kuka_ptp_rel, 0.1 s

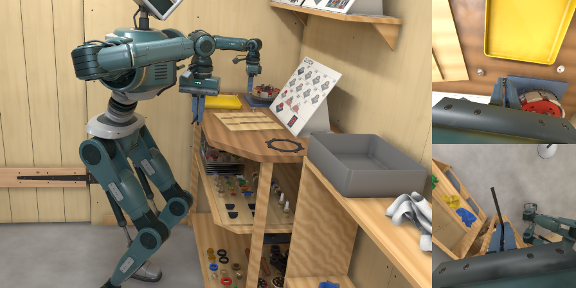R joints 129 73 -113 112 -75 100 -60, 382 -356 1027, 0 0 -100, -99 -13 0, 4. L joints 73 94 -70 104 -88 93 28, 348 505 934, 0 0 -100, -31 95 0, 8. Torso joints 343. Base. Camera 758 -1472 1388, -25 90 -35, 95 30 7

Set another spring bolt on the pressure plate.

R: GRIP(0.5)
L: PTP_REL {A1 -0.08, A2 -0.15, A3 0.87, A4 -1.57, A5 0.03, A6 0.74, A7 8.59}
L: GRIP(0.0)
